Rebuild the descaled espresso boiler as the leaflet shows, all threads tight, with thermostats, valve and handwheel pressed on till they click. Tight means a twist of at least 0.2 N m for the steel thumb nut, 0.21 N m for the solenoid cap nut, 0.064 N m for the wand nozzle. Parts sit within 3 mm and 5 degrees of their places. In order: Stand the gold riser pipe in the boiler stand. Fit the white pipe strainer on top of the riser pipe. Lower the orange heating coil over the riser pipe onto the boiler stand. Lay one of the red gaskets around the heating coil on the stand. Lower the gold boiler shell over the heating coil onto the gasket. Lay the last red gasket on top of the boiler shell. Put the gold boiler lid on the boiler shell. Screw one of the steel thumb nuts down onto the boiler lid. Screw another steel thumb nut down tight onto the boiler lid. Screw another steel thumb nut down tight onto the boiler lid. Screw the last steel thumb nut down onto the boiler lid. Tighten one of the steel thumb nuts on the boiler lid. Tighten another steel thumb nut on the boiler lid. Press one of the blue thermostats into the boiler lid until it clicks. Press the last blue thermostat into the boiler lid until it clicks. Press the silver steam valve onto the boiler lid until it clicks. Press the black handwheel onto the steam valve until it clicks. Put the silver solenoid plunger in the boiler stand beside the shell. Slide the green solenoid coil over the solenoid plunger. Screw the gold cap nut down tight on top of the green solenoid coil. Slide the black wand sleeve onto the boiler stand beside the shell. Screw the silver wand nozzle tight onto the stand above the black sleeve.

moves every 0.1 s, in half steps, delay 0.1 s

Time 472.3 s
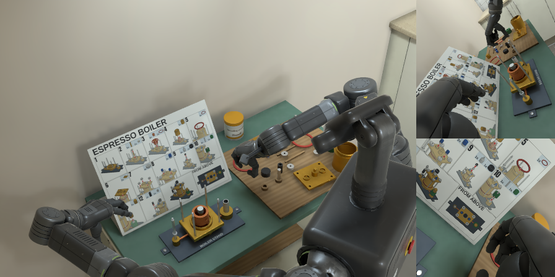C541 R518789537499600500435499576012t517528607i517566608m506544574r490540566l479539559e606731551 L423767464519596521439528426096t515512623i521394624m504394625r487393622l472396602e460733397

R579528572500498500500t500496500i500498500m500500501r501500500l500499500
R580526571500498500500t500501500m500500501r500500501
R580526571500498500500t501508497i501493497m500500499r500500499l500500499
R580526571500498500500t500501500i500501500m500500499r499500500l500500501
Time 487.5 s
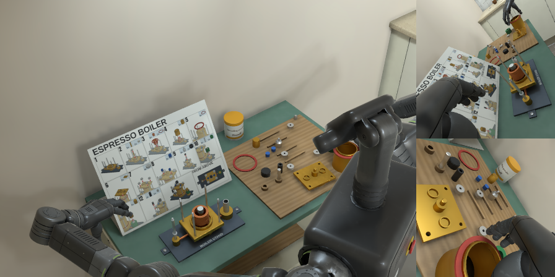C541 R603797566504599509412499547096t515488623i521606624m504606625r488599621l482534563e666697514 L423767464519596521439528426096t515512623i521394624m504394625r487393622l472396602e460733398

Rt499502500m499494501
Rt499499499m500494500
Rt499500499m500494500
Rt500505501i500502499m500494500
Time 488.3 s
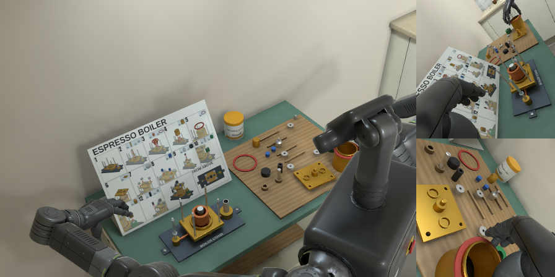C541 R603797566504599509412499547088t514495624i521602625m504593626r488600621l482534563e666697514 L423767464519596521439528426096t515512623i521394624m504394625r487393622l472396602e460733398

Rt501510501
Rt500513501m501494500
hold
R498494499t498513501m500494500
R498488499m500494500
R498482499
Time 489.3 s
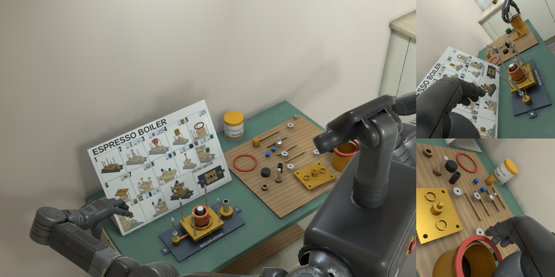C541 R603793566504599510412499547084t514501624i521604625m504596626r488600621l482534563e668696512 L423767464519596521439528426096t515512623i521394624m504394625r487393622l472396602e460733398

hold
hold
hold
hold
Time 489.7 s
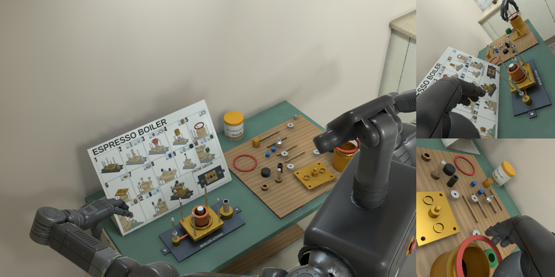C541 R603790566504599509412499547084t514501624i521604625m504596626r488600621l482534563e669695510 L423767464519596521439528426096t515512623i521394624m504394625r487393622l472396602e460733398

Re509512492
Re519530483
Re520542481
Re521546480
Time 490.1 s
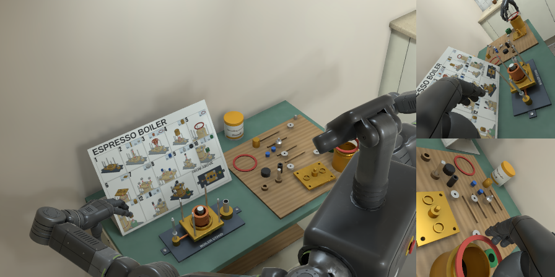C541 R603790566504599510412499547084t514501624i521604625m504596626r488600621l482534563e670698509 L423767464519596521439528426096t515512623i521394624m504394625r487393622l472396602e460733398

Re518548480
Re520550477
Re517554478
Re516556477
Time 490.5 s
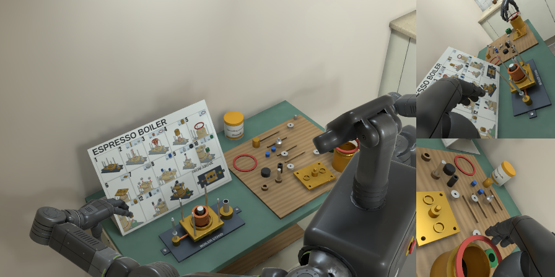C541 R603790566504599510412499547084t514501624i521604625m504596626r488600621l482534563e674708504 L423767464519596521439528426096t515512623i521394624m504394625r487393622l472396602e460733398

Re508558482
Re506560481
Re504560481
Re502560480 Le500494496
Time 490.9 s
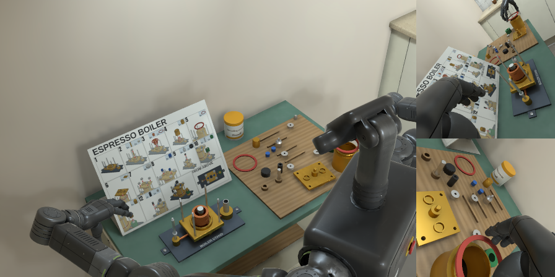C541 R603790566504599510412499547084t514501624i521604625m504596626r488600621l482534563e676720500 L423767464519596521439528426096t515512623i521394624m504394625r487393622l472396602e460734398

R501492498e502552480
R498474499e499530490
R499454497501500498500
R498424499
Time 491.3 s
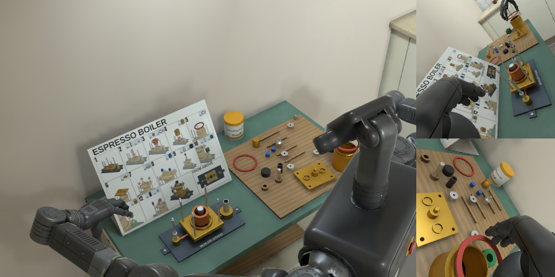C541 R603787566504599509412499547084t514501624i521604625m504596626r488600621l482534563e677730497 L423767464519596521439528426096t515512623i521394624m504394625r487393622l472396602e460733397

R498402499e503484499 Le500498500
R498390499e501488505
R495386497e499486511 Le499498502
R484388491500502500500e495482520 Le500502500
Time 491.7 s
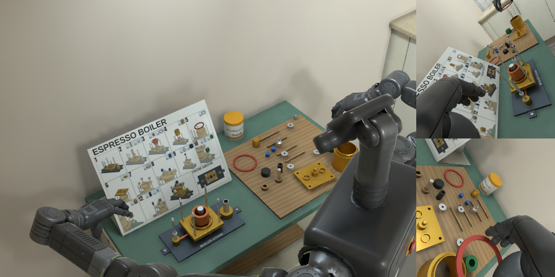C541 R603767566504599510412499547084t514501624i521604625m504596626r488600621l482534563e677727497 L423767464519596521439528426096t515512623i521394624m504394625r487393622l472396602e460732397

R467396481500504500500e489482531
R442416469500508500500
R419444456500510500500
R404470450499512502500
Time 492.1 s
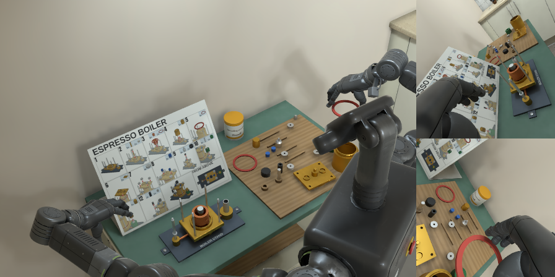C541 R594748561504599510414499550084t514501624i521604625m504596626r488600621l482534563e675724502 L423767464519596521439528426096t515512623i521394624m504394625r487393622l472396602e459733397

R399488447499514502500e462478571
R397496446499514502500e451486582
R398498444499514502500
R398498444499514502500
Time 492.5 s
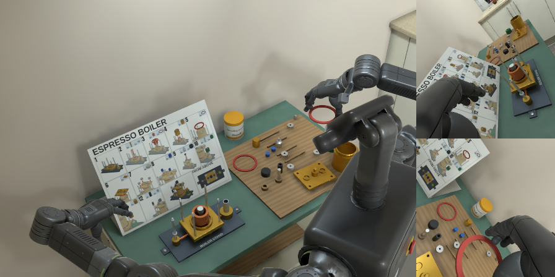C541 R574746551505599510419498558084t514501624i521604625m504596626r488600621l482534563e668719516 L423767464518596521439528426096t515512623i521394624m504394625r487393622l472396602e460732397

R398498444499514502500
R398498444499514502500
R398496444500514500500
R398496444502514501500
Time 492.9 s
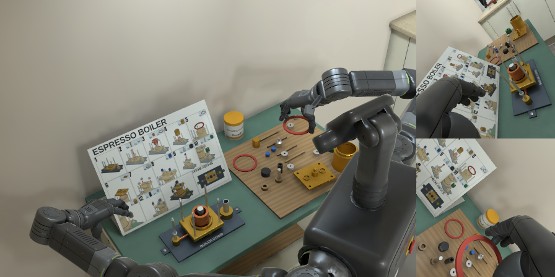C541 R553746540505600509425498566084t514501624i521604625m504596626r488600621l482534563e648715537 L423767464519596521439528426096t515512623i521394624m504394625r487393622l472396602e460733397

R398496444501514503500e335482563
R398498444499514502500e331480542
R398496444500514500500e333482527
R400498441500514500500e333484506
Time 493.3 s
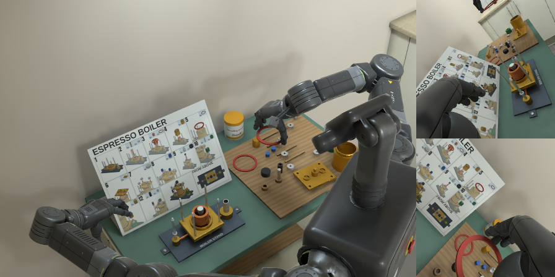C541 R532746529506600508432498573084t514501624i521604625m504596626r488600621l482534563e615712551 L423767464519596521439528426096t515512623i521394624m504394625r487393622l472396602e460733397

R397494442501514503500e348470492
R401496444501514503500e364448476
R401500444500514500500e375432461
R401494444501512503500e386420446
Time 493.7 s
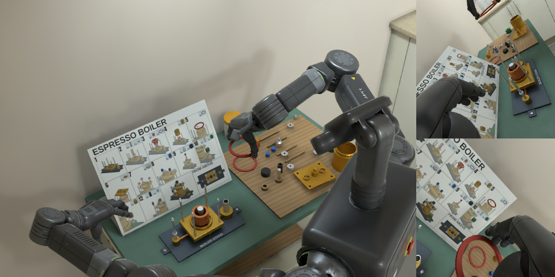C541 R511746518506600508440497580084t514501624i521604625m504596626r488600621l482534563e583706550 L423767464519596521439528426096t515512623i521394624m504394625r487393622l472396602e459734397

R403500445501512503500e389444439
R402504446501514503500e393470437
R405518448500514500500e399478431
R419546456500510500500e415502440
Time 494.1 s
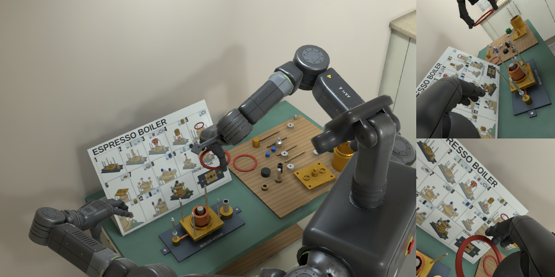C541 R490747507506600508448497585084t514501624i521604625m504596626r488600621l482534563e560694538 L423767464519596521439528426096t515512623i521394624m504394625r487393622l472396602e460733397

R439570465499508502500e432526454
R467596481
R488606493501502503500
R501612498
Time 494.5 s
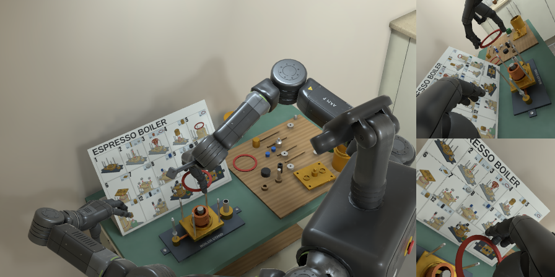C541 R478763501507599507453497588084t514501624i521604625m504596626r488600621l482534563e545698528 L422767464519596521439528426096t515512623i521394624m504394625r487393622l472396602e460733397

R503612499e482562495
R503614499e485562494
R503606499e490572494
R504594500
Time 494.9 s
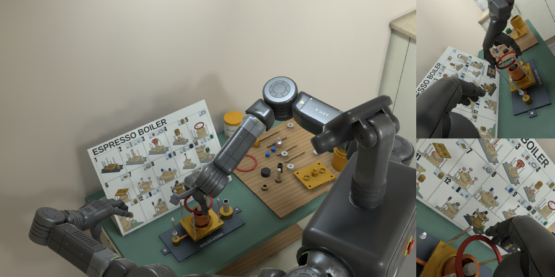C541 R478786500507599508453496588084t514501624i521604625m504596626r488600621l482534563e541711527 L422767464519596521439528426096t515512623i521394624m504394625r487393622l472396602e460733397

R503576502
R503550502
R503528499
R503516499
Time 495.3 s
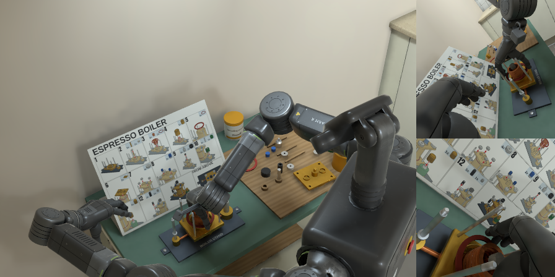C541 R478801501506600508453496588084t514501624i521604625m504596626r488600621l482534563e540723526 L422767464519596521439528426096t515512623i521394624m504394625r487393622l472396602e460733397

R502510501
R502504501
hold
hold
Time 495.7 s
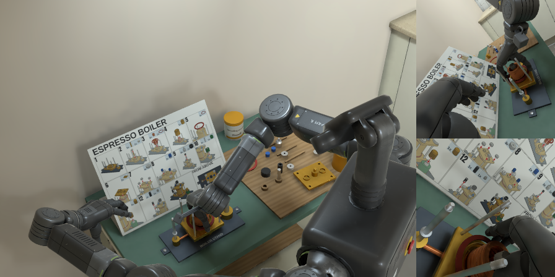C541 R478803501506600508453496588084t514501624i521604625m504596626r488600621l482534563e540725526 L422767464519596521439528426096t515512623i521394624m504394625r487393622l472396602e460733397

hold
hold
hold
R506498501
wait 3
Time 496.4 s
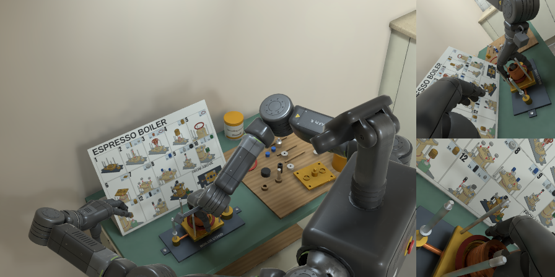C541 R479803501506600508453496588084t514501624i521604625m504596626r488600621l482534563e540725526 L422767464519596521439528426096t515512623i521394624m504394625r487393622l472396602e460733397

R502498501
R502498501498500499500
R502502501
R502506501
R503510499
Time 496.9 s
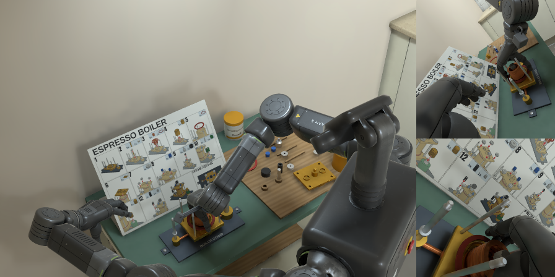C541 R479803501507600507453497588084t514501624i521604625m504596626r488600621l482534563e540725526 L422767464519596521439528426096t515512623i521394624m504394625r487393622l472396602e460733397

R503508499
hold
R502500501
hold
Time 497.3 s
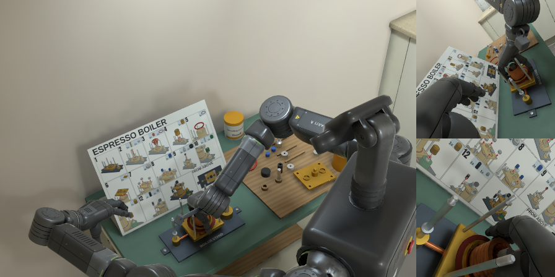C541 R479805501507600507453497588084t514501624i521604625m504596626r488600621l482534563e540726526 L422767464519596521439528426096t515512623i521394624m504394625r487393622l472396602e460733397

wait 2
Rt503496500m500506500
Rt505497501
Rt505499501m500506499
Rt502497500i500502499m500506499
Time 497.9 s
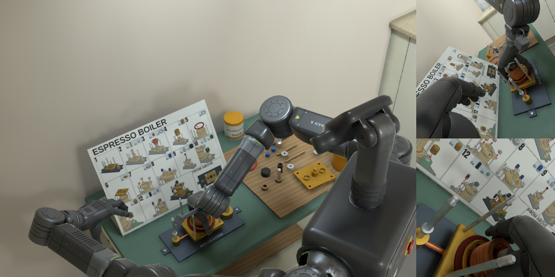C541 R479805501507600507453497588090t517498625i521604625m504601626r488600621l482534563e540726526 L422767464519596521439528426096t515512623i521394624m504394625r487393622l472396602e460733397

Rt498496499m500503500
Rt495494498
Rt497498499i500503499m500501500
Rt499501500i500503499
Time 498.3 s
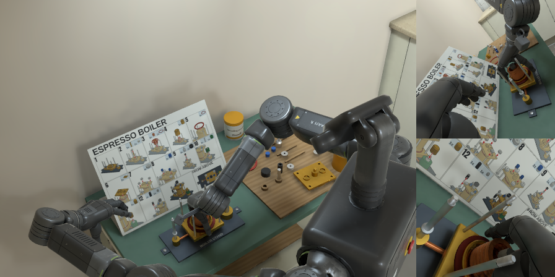C541 R479805501507600507453497588095t515494624i521602626m504605626r488600621l482534563e540726526 L422767464519596521439528426096t515512623i521394624m504394625r487393622l472396602e460733397

hold
Rt500502501i500503499
hold
Ri500503499
hold
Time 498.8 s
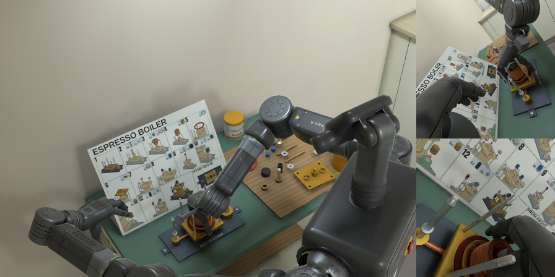C541 R479805501507600507453497588095t515496625i521605625m504606625r488600621l482534563e540726526 L422767464519596521439528426096t515512623i521394624m504394625r487393622l472396602e460733397

R503490499r500505501
R503478499e499484502
R502458501r500505500e500472504
R502440501r500503500e504462509
R502426501e505458507
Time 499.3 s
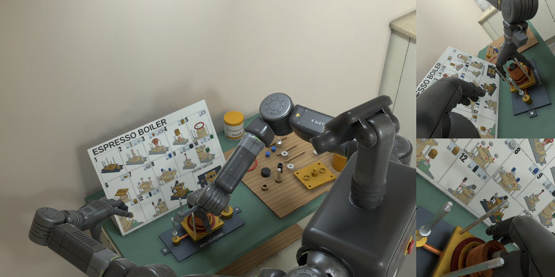C541 R479801501507600507453497588095t515496625i521606624m504606625r488605622l482534563e540723526 L422767464519596521439528426096t515512623i521394624m504394625r487393622l472396602e460733397

R503416499e508454509
R502420501e508458507
R504444500e508468507
R502466501
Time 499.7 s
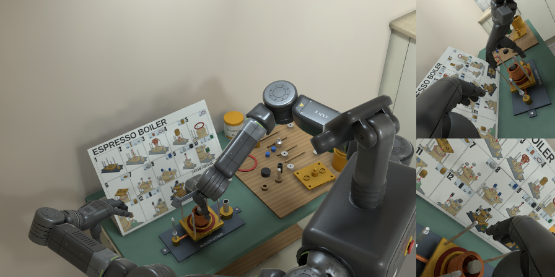C541 R479785501507600507453497588095t515496625i521606624m504606625r488607622l482534563e542714528 L422767464519596521439528426096t515512623i521394624m504394625r487393622l472396602e460733397

R503486499
hold
R503498499
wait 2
Rt500499500r500498500
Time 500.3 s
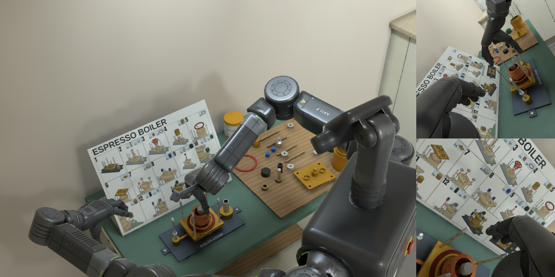C541 R479781501507600507453497588095t515496625i521606624m504606625r488607622l482534563e542712529 L422767464519596521439528426096t515512623i521394624m504394625r487393622l472396602e460733397

Rt500497499i501500500m501500500r500479501l500500499
Rt500494499i502500500m502500500r501447486l499502499
Rt500493499r502438456l498504498
Rt500495499r502459447
Rm501500500r502487461l498503498
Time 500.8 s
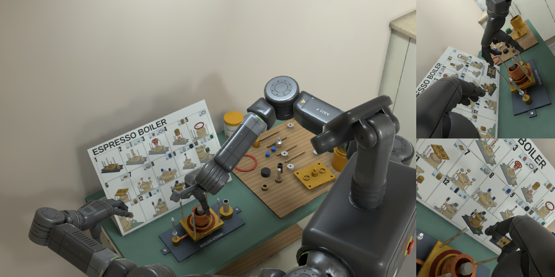C541 R479781501507600507453497588096t515490624i523604625m506606625r488553606l481536561e542712528 L422767464519596521439528426096t515512623i521394624m504394625r487393622l472396602e460733397

Ri501502499r501499487l499502499
Rr500500498
R503496502r500500498
R507482504r500500498
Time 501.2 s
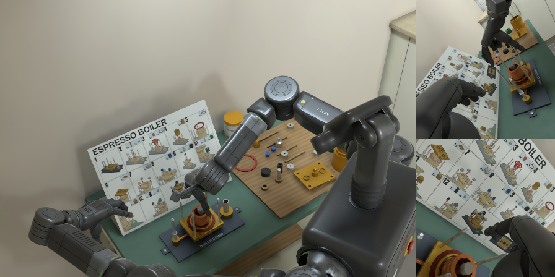C541 R479781501507600507453497588096t515488623i523602625m506606625r490540569l479539560e542712528 L422767464519596521439528426096t515512623i521394624m504394625r487393622l472396602e460733397

R517468507r500500498
R543470522
R572484539499500502500
R591498550e578490558
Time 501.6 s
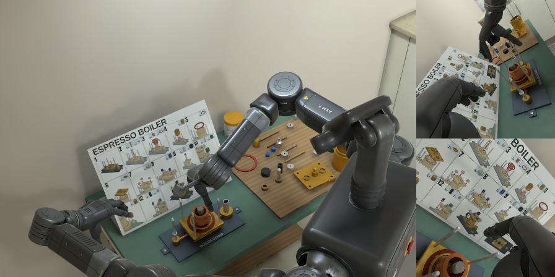C541 R482777503507600507453497588096t515488623i524602626m506606625r490540567l479539560e546709532 L422767464519596521439528426096t515512623i521394624m504394625r487393622l472396602e460733397

R601506553
R604510552497500501500
R601512553
R601512553499500502500e609502543
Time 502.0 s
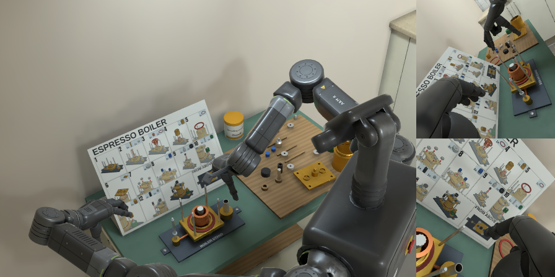C541 R502778513505600506452497588096t515488623i524602626m506606625r490540567l479539560e563708544 L423767464519596521439528426096t515512623i521394624m504394625r487393622l472396602e460732397

R601512553499500502500
R600510550
R600510550497500501500
R599512552
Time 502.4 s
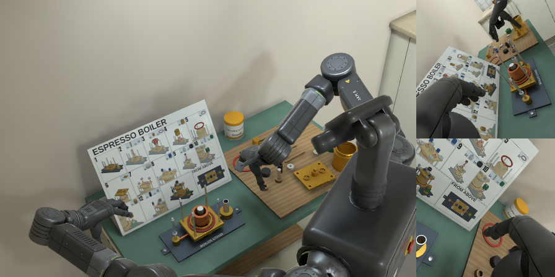C541 R522781524504600505452498588096t515488623i524602626m506606625r490540567l479539560e588710551 L423767464519596521439528426096t515512623i521394624m504394625r487393622l472396602e460733397

R601512553
R599510552500500500500
R599510549499500502500
R600510550
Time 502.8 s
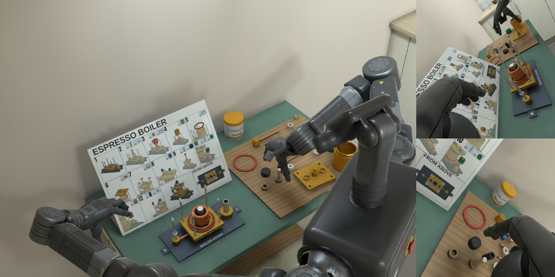C541 R543783535503600503452499588096t515488623i524602626m506606625r490540567l479539560e619715550 L423767464519596521439528426096t515512623i521394624m504394625r487393622l472396602e460733397

R600512550499500502500
R599512552e643534402
R599510552497500501500
R599510552
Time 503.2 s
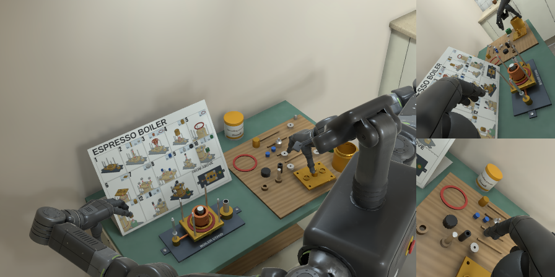C541 R563786546502600502452499588096t515488623i524602626m506606625r490540567l479539560e651721535 L423767464519596521439528426096t515512623i521394624m504394625r487393622l472396602e460733397

R602510551499500502500
R600510550e568500401
R600510550e552496412
R591510547499500502500e537490431
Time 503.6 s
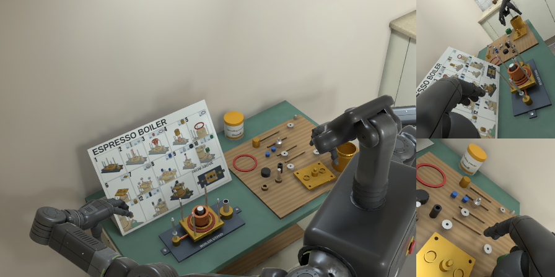C541 R584789556501600501452500588096t515488623i524602626m506606625r490540567l479539560e670724513 L423767464519596521439528426096t515512623i521394624m504394625r487393622l472396602e460733397

R584510543
R564506534
R541502521
R517500510
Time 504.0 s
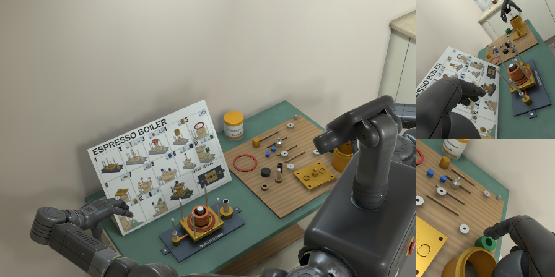C541 R601791565500600500452500588096t515488623i524601626m506606625r490540567l479539560e676720501 L423767464519596521439528426096t515512623i521394624m504394625r487393622l472396602e460733397

hold
R498498499
hold
hold
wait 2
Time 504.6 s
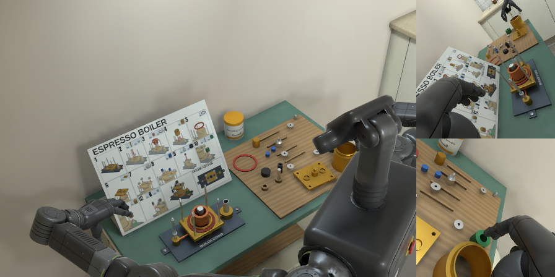C541 R604791567500600500452500588096t515488623i524601626m506606625r490540567l479539560e676719501 L423767464519596521439528426096t515512623i521394624m504394625r487393622l472396602e460733397

R496498495
hold
hold
hold
R497508498498498499500
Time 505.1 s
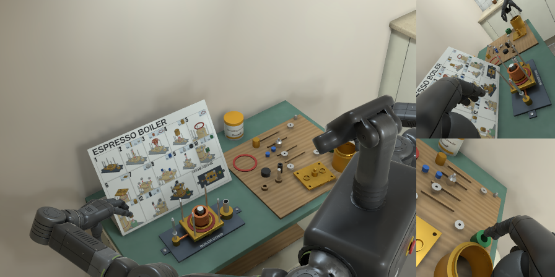C541 R603791566500600500452500588096t515488623i524602626m506606625r490540567l479539560e676720501 L423767464519596521439528426096t515512623i521394624m504394625r487393622l472396602e460733397

R496518500
R497526501
R498528499
R499526497e498516503
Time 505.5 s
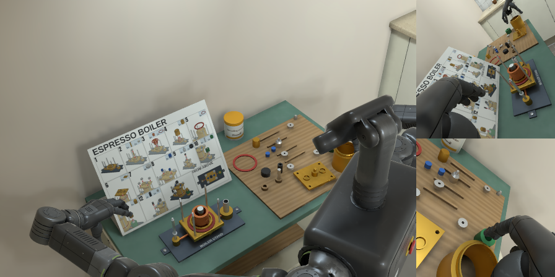C541 R603796567500600499451501587096t515488623i524602626m506606625r490540567l479539560e675720503 L423767464519596521439528426096t515512623i521394624m504394625r487393622l472396602e460733397

R499522497
hold
R499502497
hold
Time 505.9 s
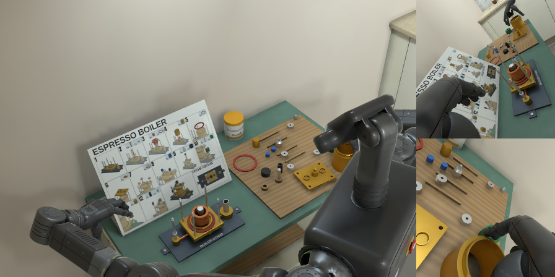C541 R603800566500600499451501587096t515488623i524602626m506606625r490540567l479539560e675722503 L423767464519596521439528426096t515512623i521394624m504394625r487393622l472396602e460732397

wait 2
Rt500504501i500498500m500495500
Ri500498500
Rt500504501i500499499m500495500
Rt500506500i500505498m500495500
Rt500506500i500507498m500495500
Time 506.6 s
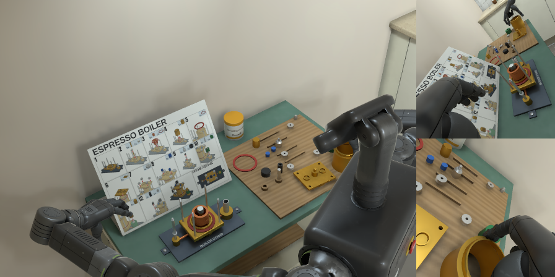C541 R603800566500600500451501587092t515492624i523596627m506601625r490540567l479539560e675722503 L423767464519596521439528426096t515512623i521394624m504394625r487393622l472396602e460732397

Rt500505500m500495500
Rt500505500m500495500
Rt500506500m500495500
R498498499t500501500m500495500
